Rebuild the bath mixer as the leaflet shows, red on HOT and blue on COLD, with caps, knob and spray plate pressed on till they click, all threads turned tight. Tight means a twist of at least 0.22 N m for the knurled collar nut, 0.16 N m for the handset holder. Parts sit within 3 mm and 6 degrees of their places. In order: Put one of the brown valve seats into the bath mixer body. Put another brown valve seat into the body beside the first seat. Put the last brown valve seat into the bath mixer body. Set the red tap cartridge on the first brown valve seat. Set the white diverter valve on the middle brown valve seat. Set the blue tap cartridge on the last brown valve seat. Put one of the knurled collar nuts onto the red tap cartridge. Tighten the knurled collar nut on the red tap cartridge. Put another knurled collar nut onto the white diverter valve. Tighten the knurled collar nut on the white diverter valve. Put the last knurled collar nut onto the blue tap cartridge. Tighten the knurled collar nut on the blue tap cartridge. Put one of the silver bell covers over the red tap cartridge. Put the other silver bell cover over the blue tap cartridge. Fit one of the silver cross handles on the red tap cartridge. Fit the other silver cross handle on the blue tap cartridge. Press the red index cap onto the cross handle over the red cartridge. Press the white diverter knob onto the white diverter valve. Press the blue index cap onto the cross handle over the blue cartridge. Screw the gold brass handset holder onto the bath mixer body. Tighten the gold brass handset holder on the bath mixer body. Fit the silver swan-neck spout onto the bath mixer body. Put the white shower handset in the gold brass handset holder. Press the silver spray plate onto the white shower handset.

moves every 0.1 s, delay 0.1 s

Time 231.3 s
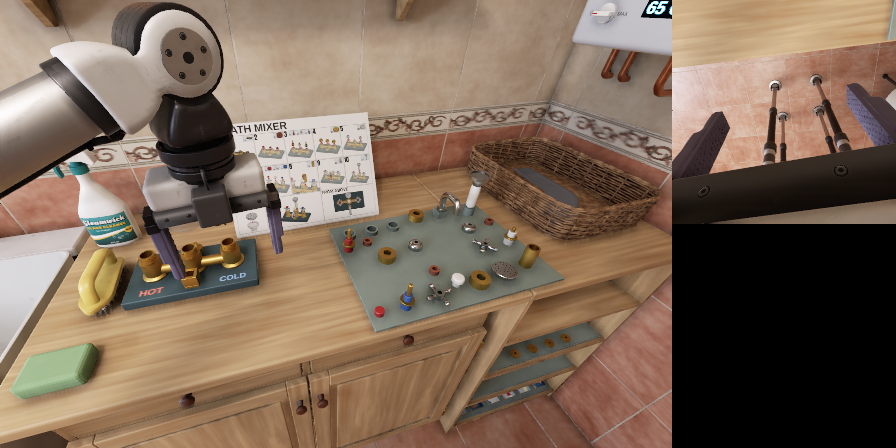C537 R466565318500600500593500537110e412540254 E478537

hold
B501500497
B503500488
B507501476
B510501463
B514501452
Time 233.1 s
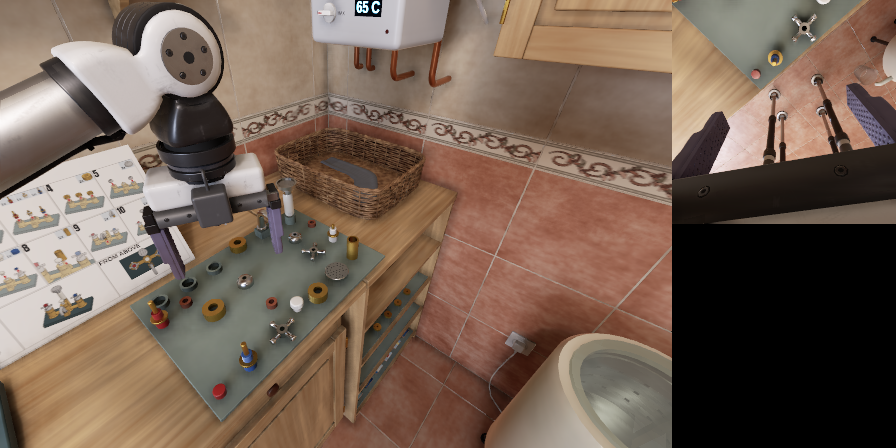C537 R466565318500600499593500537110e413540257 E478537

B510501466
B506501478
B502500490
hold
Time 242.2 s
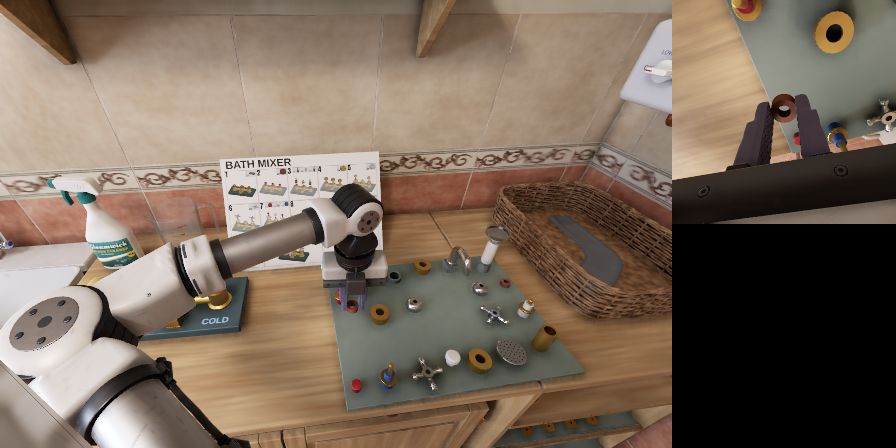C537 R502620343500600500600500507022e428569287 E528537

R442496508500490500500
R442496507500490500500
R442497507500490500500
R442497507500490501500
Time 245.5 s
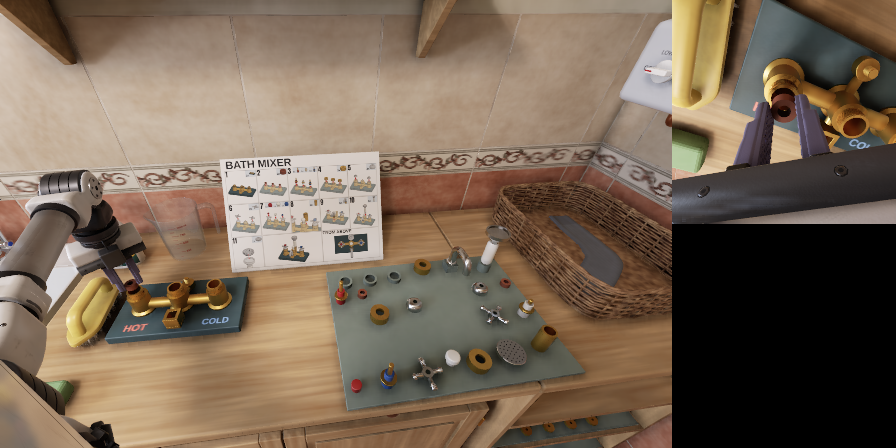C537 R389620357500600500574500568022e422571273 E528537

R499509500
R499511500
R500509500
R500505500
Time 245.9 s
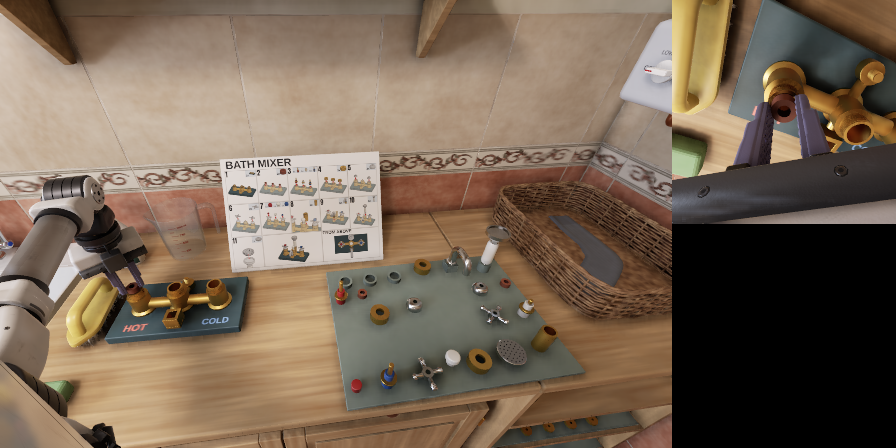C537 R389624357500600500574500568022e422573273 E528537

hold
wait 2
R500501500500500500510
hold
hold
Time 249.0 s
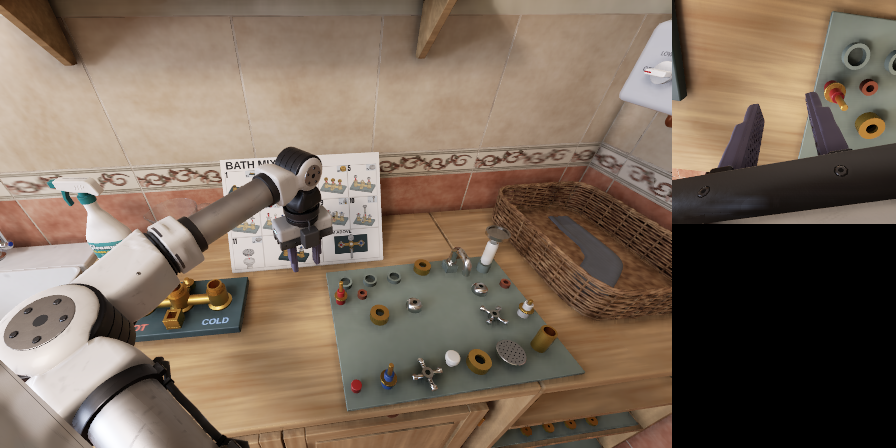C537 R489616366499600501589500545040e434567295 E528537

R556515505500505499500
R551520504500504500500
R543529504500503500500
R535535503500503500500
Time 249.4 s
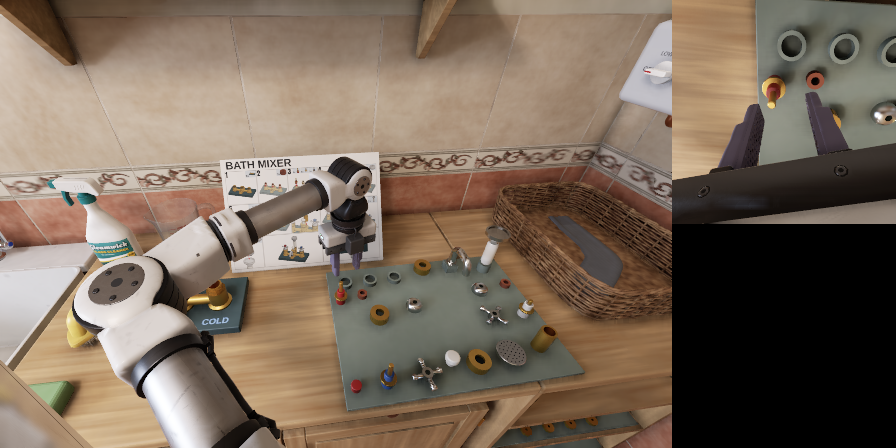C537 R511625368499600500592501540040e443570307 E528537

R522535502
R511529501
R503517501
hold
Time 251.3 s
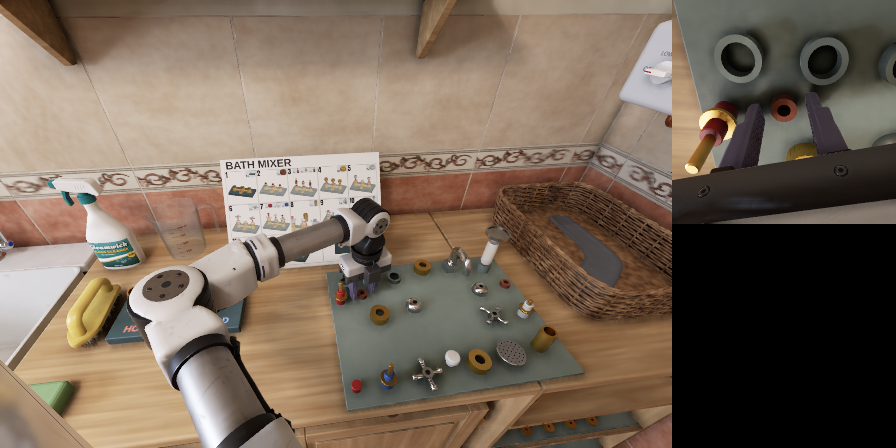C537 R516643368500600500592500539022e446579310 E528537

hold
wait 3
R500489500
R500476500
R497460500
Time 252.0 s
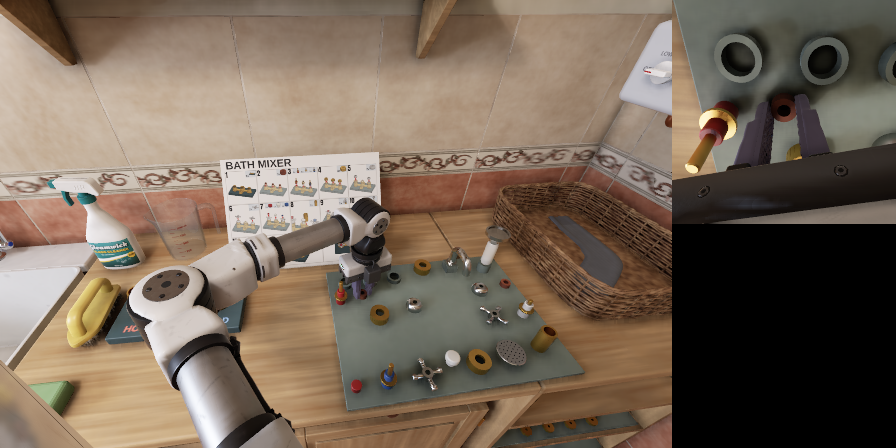C537 R516640368500600500592500539022e446577310 E528537

R492453499e497479495
R477456498e488481486
R462466496499499500500e480488478
R449478496
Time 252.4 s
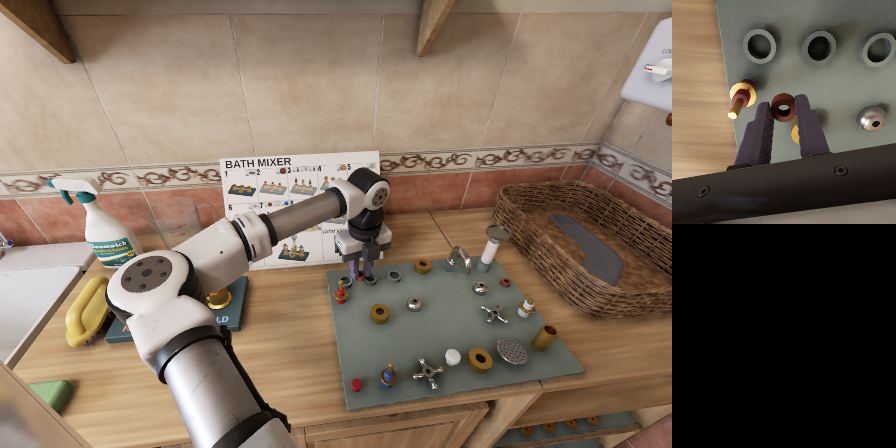C537 R508621367500600500592500539022e442569305 E528537

R445488495500498500500
R443495495
R443497495500499500500
R443499495499499500500
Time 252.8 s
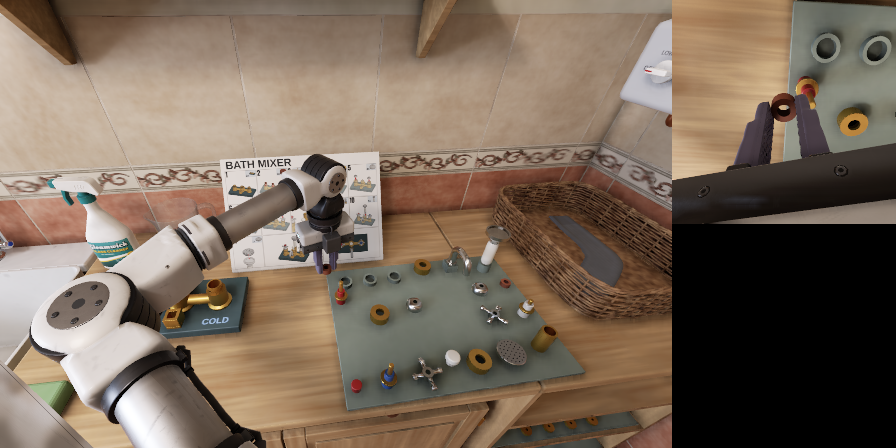C537 R488618366500600500591500540022e432569293 E528537

R442500495500498500500
R443501495500498501500
R443501495
R443501495
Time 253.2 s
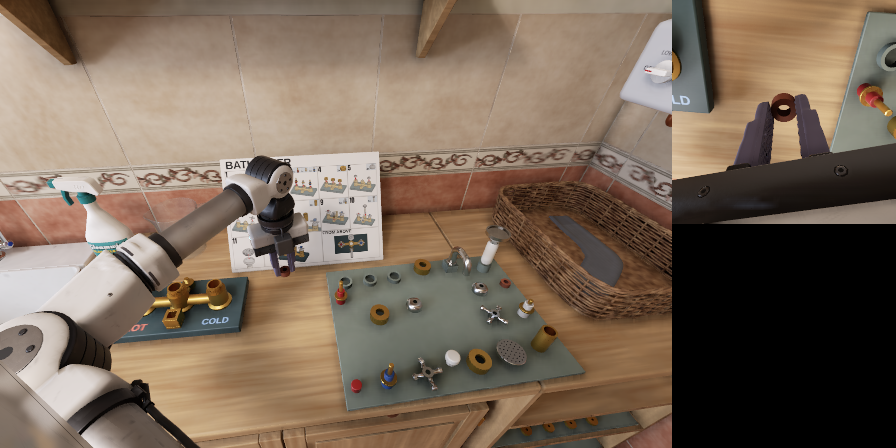C537 R463618364500600500591500542022e426570281 E528537

R442501495500499500500
R443500495500498500500
R443500495
R443501495500498501500
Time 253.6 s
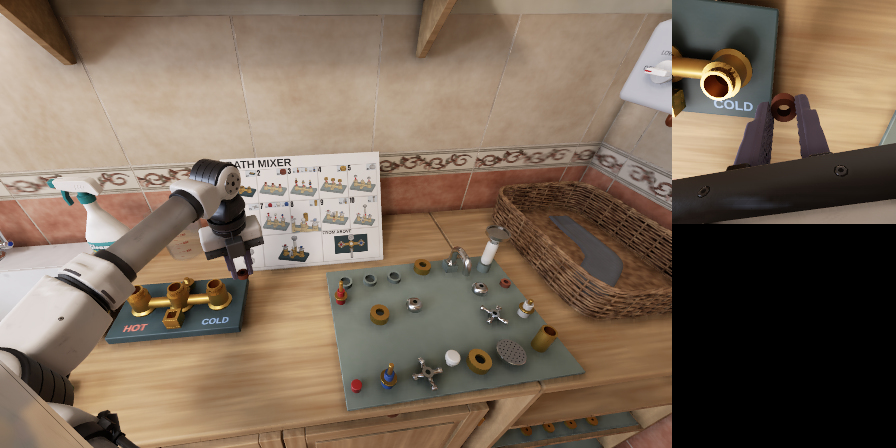C537 R443618362501600500590499544022e423570273 E528537

R443501495
R444501495
R446501495500499500500
R458504496
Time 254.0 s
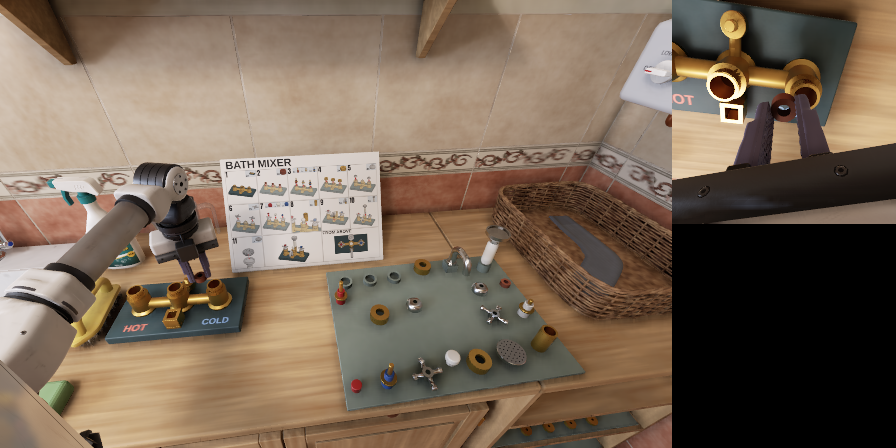C537 R420619360500600500589500545022e421571270 E528537

R472506498500499501500
R487506499
hold
hold
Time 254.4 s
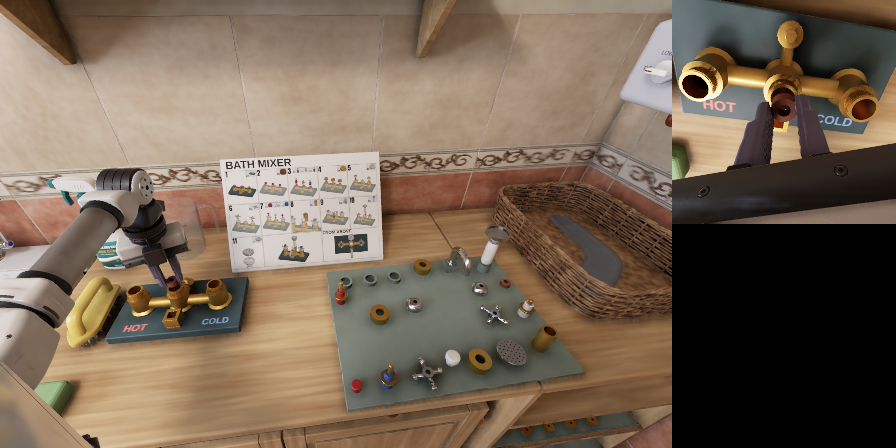C537 R410621359500600500589500546022e421572270 E528537

hold
R500504500
R500509500
R500511500
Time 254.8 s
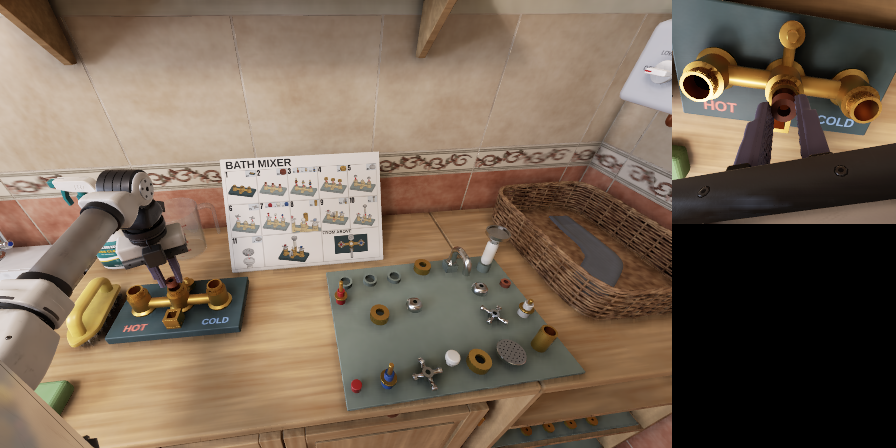C537 R410622359500600500589500546022e421572269 E528537

R500509500
R500505500
hold
hold
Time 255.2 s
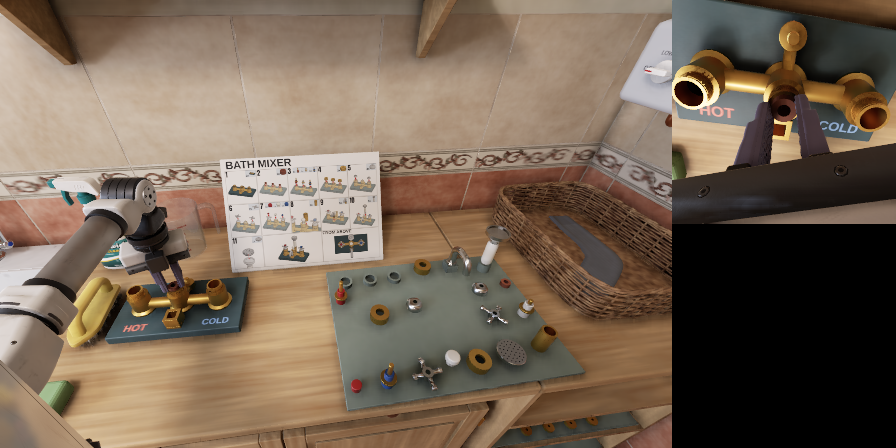C537 R410625359500600500589500546022e421573269 E528537

R501500501500500500510
hold
R500500500
hold
hold
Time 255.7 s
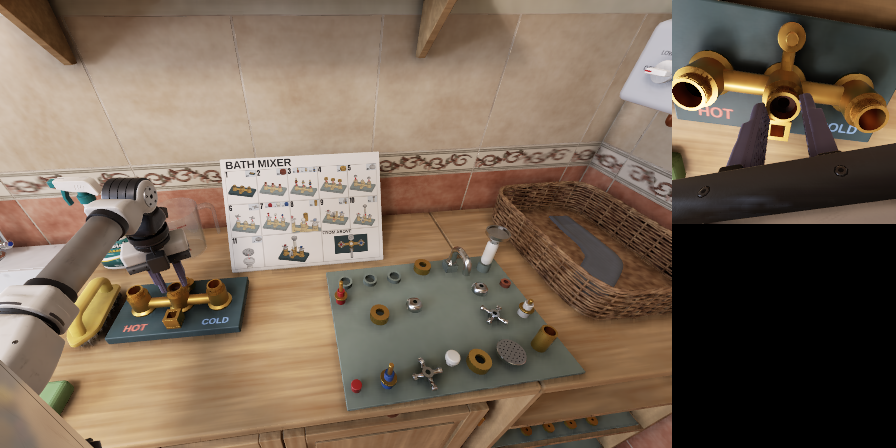C537 R410625359500600500589500546032e421573269 E528537

hold
hold
R503489501
R509479501501500500508
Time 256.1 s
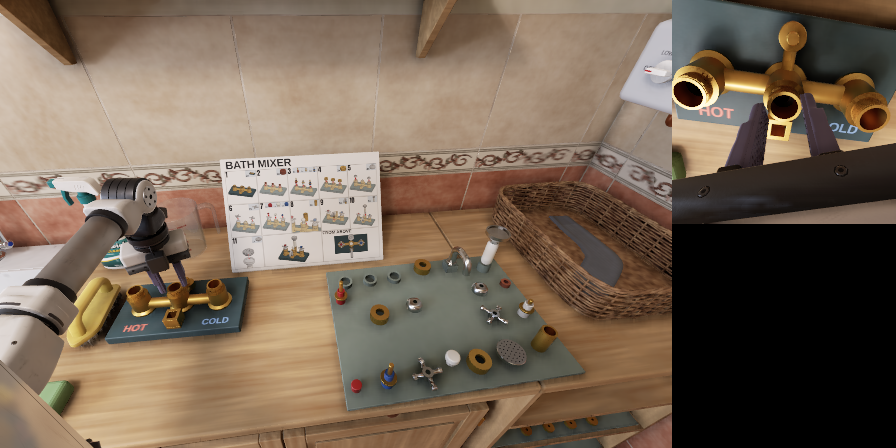C537 R410624359500600500589500546032e421573269 E528537

R527478503
R545487504501500501500
R557493506502500501500
R560495506502500501500
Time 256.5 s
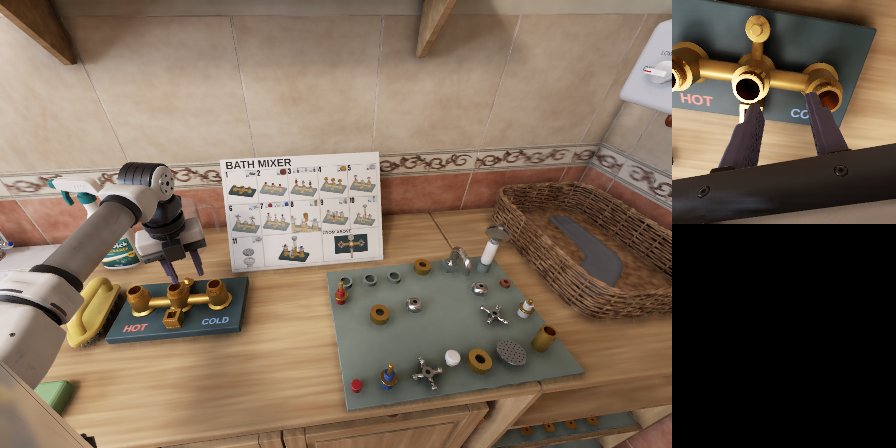C537 R425617361498600502589501546040e421569270 E528537

R560495505502500500500e503500509
R560495505502500500500e504501512
R560496505502500500500
R560495506502500501500
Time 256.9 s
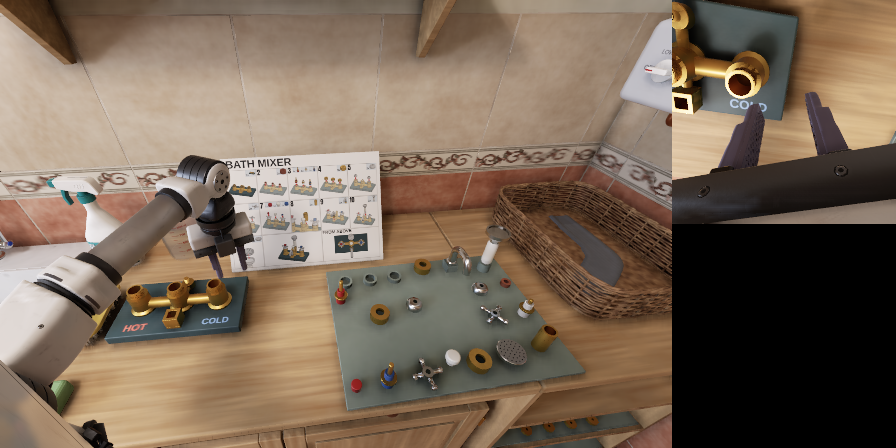C537 R449615363497600505589500546040e423569274 E528537

R560495506502500501500
R560495506502500501500
R560496506502500500500
R560496506502500500500
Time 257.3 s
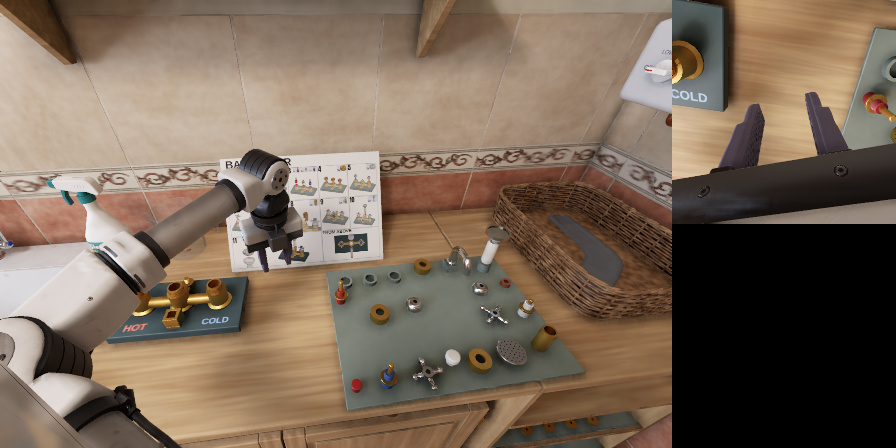C537 R473613365495600508589500546040e428566284 E528537

R560496506502500501500
R560495505503500501500
R559496505
R559495505502500500500
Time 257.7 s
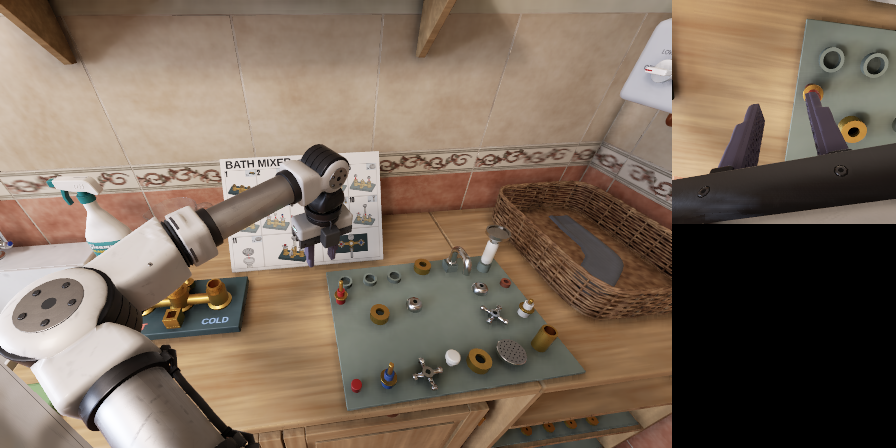C537 R497611367494599511588500547040e436562297 E528537

R560495506502500501500
R560495506503500501500
R560496506
R559495505502500501500
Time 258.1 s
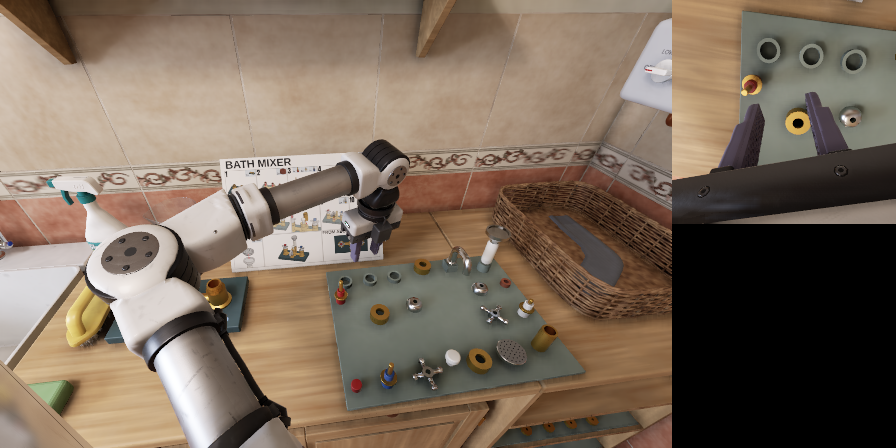C537 R521610369493599514588500547040e450559311 E528537

R560495505502501501500
R560495505503501501500
R560496506
R559496505502500501500
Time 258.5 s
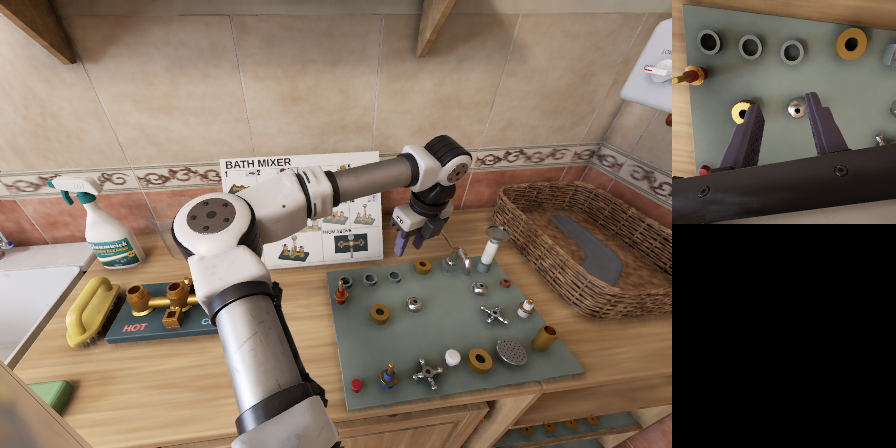C537 R545608371491598517589500546040e469556322 E528537

R559496505503500501500
R560496505503500501500
R560497506503500500500
R560499506502500501500
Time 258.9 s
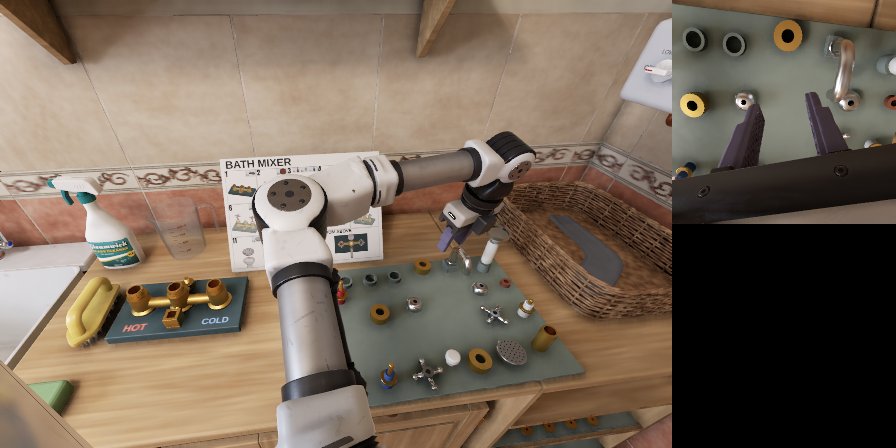C537 R569606374489598519589500546040e490555329 E528537

R560501506503500501500
R559504505
R557509505503500500500
R553515505503500501500
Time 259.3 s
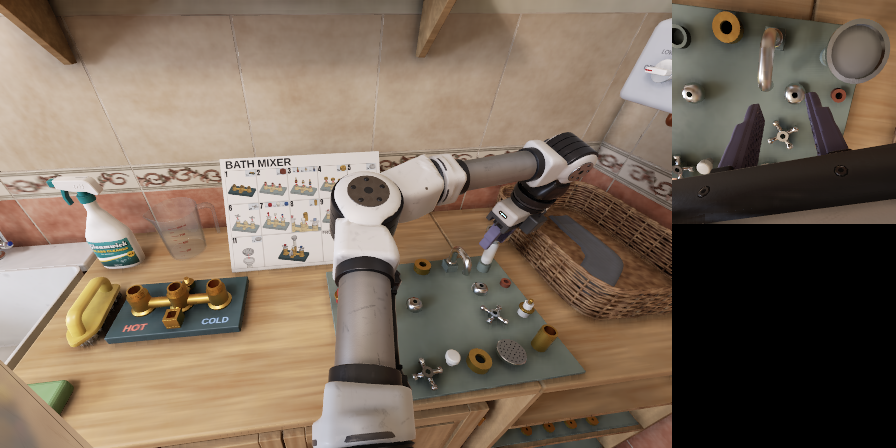C537 R592608376488597522588500547040e514556331 E528537

R546524505
R537534504
R522544503501501500500
R509549501
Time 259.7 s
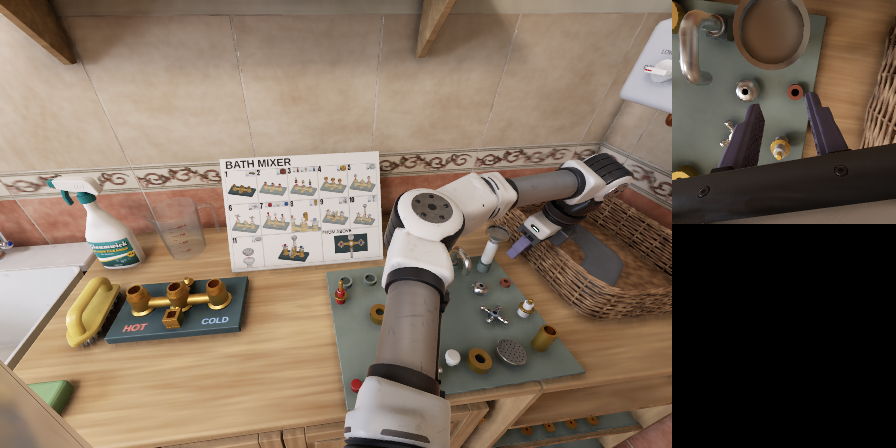C537 R607620377487596524589501547040e531563330 E528537

R501545501
R499534501
R499518500
R499507500
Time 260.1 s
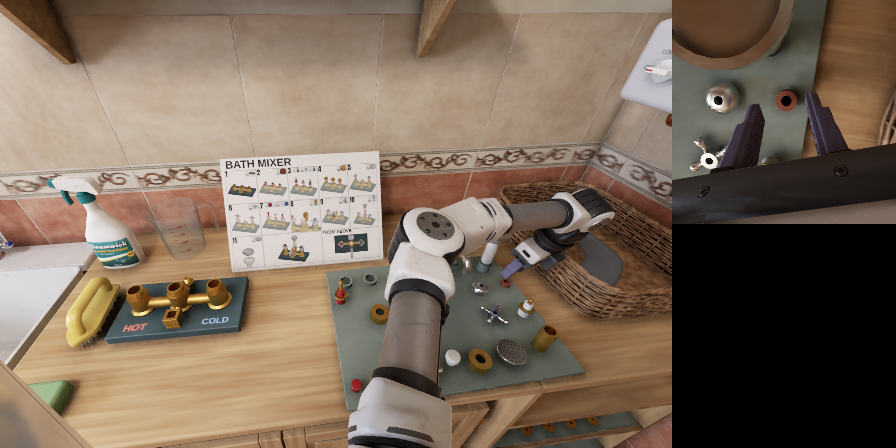C537 R608634377487596524589500546040e531570331 E528537

hold
hold
hold
R500508501
R500517501
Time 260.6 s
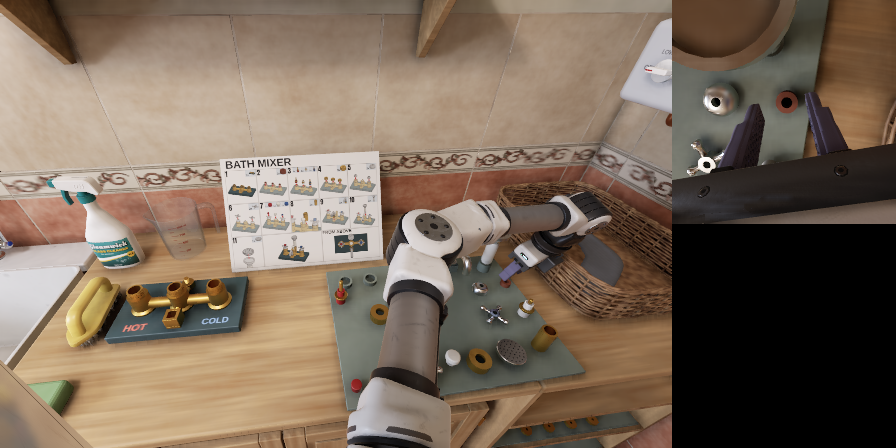C537 R608635377487596524589500546040e531571331 E528537

R500521501
R501517500
R500509500
R500503500
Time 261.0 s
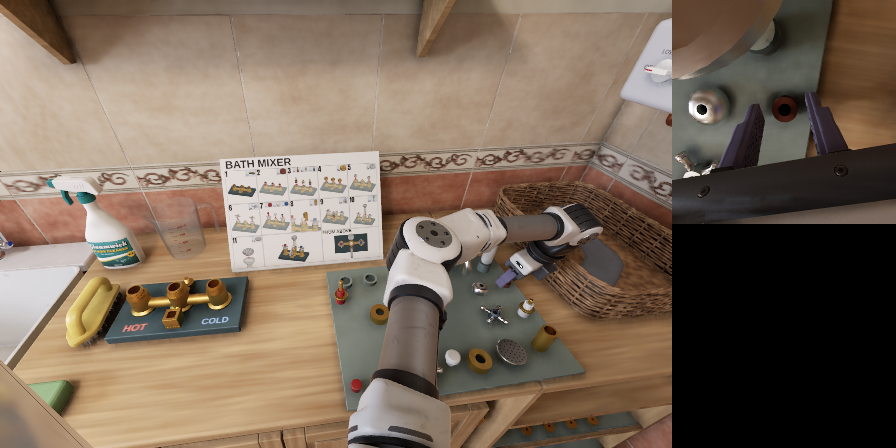C537 R608642377487596524589500546040e531574331 E528537

hold
R500500500500500500460
hold
hold
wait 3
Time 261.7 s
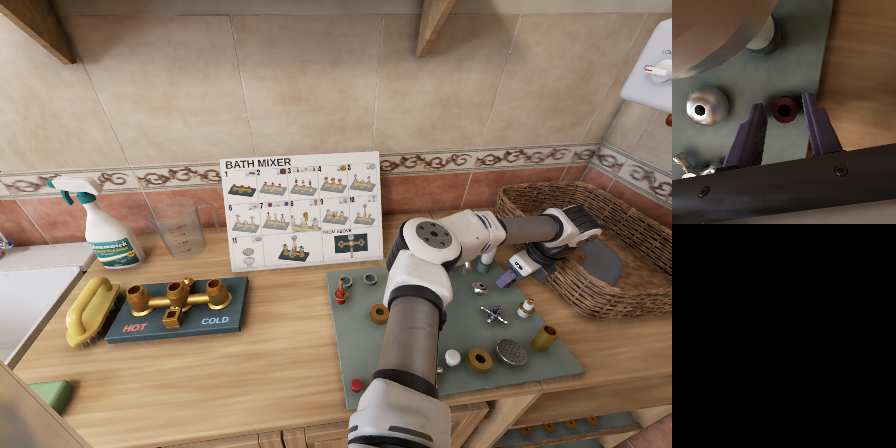C537 R608642377487596524589500546022e531574331 E528537

hold
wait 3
R500487500
R499473500e497490500
R496456500
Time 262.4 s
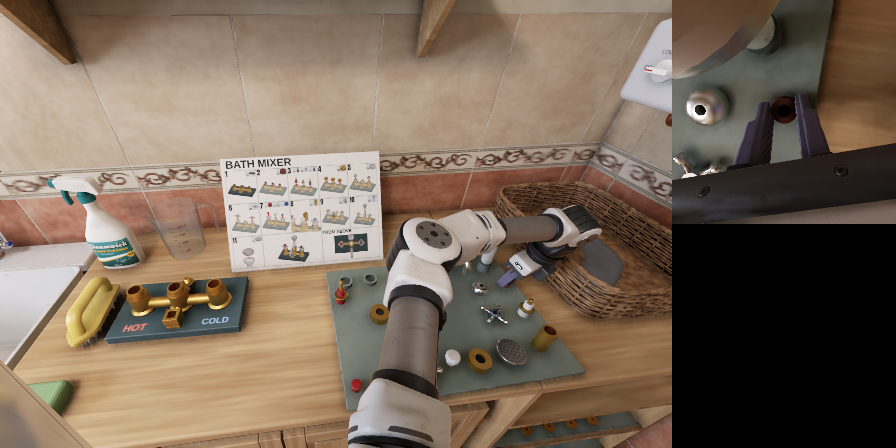C537 R608639377487596524589500546022e531572331 E528537

R491448499
R484443498
R476445497
R467450497
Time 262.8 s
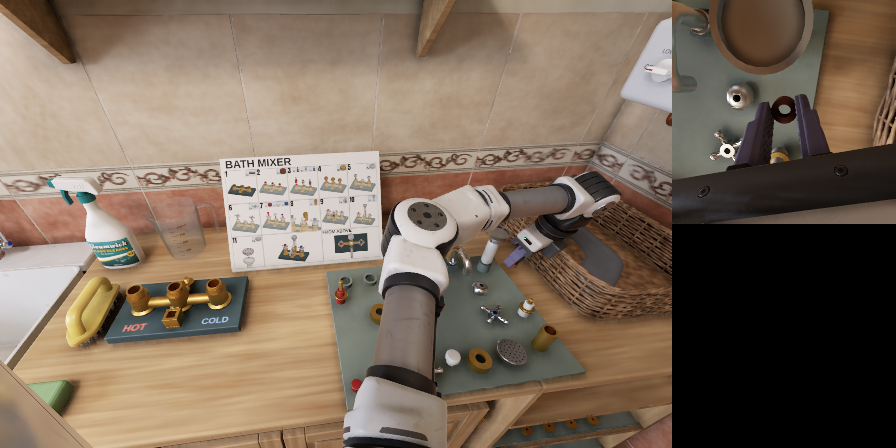C537 R603618377488596525589500546022e524561331 E528537

R459455497
R451464496
R446472495
R443481495
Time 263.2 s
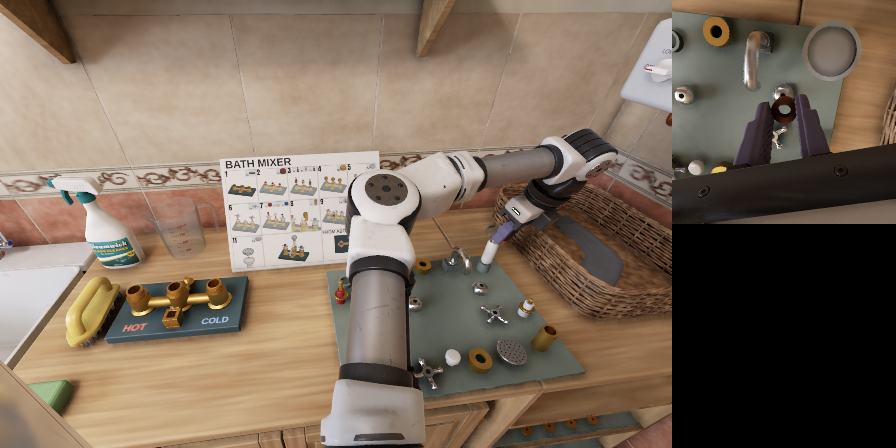C537 R586601375488596525589500546022e506551330 E528537

R441486495
R439492495
R438497495e443500487
R438501495
